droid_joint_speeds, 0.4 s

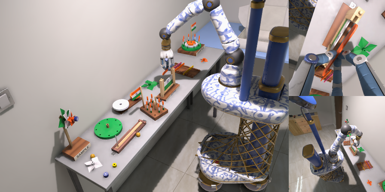R joints 4 21 17 111 -9 49 20, 471 75 190, 0 -1 -100, 100 -2 0, 0, tips 0 -8 146, 5 4 146, -5 5 145. Torso joints 526. Base. Camera -322 1402 1106, 49 -64 -59, -83 -54 -11

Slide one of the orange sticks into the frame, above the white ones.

[-0.06, 0.04, 0.01, -0.04, -0.02, 0.01, 0.07, 0.74, 0.000, 0.000, 0.000, 0.000, 0.000, 0.000, 0.000, 0.000, 0.000, 0.000, 0.000, 0.000, 0.000]
